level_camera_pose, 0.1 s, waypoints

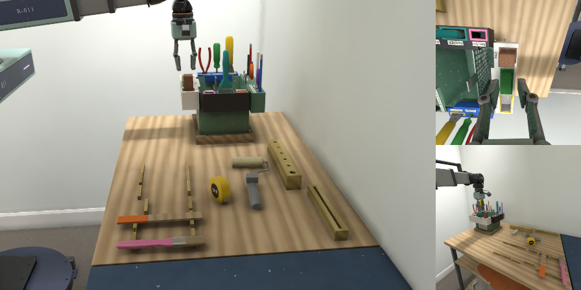R -101 316 1328, 3 100 -1, -98 3 -19, 33. Base. Camera 560, 0 41 91, 100 0 0
R475579582503600499402503481033 B500500500

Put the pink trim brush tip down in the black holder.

R473574558511599494410507456033
